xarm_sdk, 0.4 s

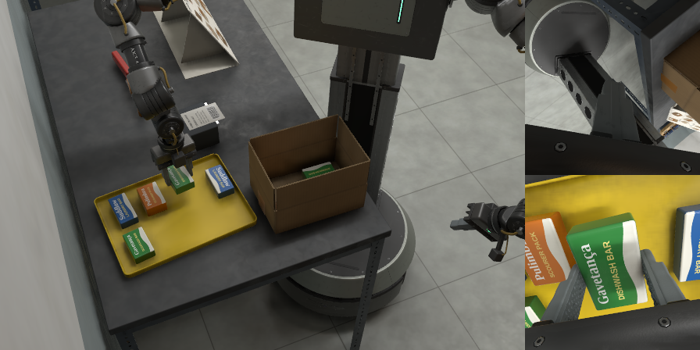R 401 -427 80, 4 4 -100, -72 69 0, 56. L 367 318 83, -27 -64 -72, 7 -76 65, 0. Base. Camera 1387 127 1397, -61 -19 -77, -28 96 -2
right.set_servo_cartesian([400.8, -427.2, 80.2, -179.8, 3.1, -133.8])
right.set_gripper_position(430)
left.set_servo_cartesian([367.1, 318.2, 83.3, 138.3, 14.1, -7.4])
left.set_gripper_position(0)
base.move(0.0, 0.0, 0.0)

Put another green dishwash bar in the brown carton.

right.set_servo_cartesian([412.5, -351.1, 179.0, -180.6, 1.8, -113.9])
right.set_gripper_position(369)
left.set_servo_cartesian([367.3, 319.0, 82.8, 138.2, 14.1, -7.4])
